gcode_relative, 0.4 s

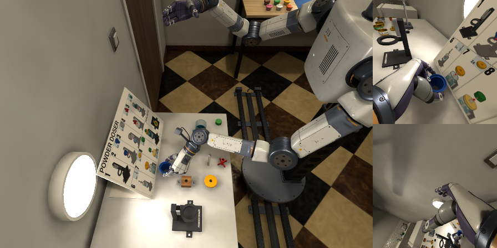R 649 -123 1342, 1 100 10, 100 -1 0, 96, tips 15 -12 123, 21 106 124, 4 106 125, -13 107 122, -28 104 102. L 712 266 849, 67 -8 -73, -11 -99 0, 36, tips 15 -10 124, 15 -80 125, 6 -43 75, -10 -40 66, -22 -39 60. Camera 583 654 1734, 4 -58 -81, -100 -5 -2

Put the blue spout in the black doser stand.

T2 G91 G1 X-0.1 Y0.8 Z19.2 A0.0 B0.0 C0.0 S20.7
T2 M100 (thumb) 0.3 -4.3 0.1
T2 M100 (index) -0.2 3.2 0.1
T2 M100 (middle) -0.4 0.1 -4.3
T2 M100 (ring) 0.0 -0.2 -3.8
T2 M100 (little) 1.1 0.0 -3.4
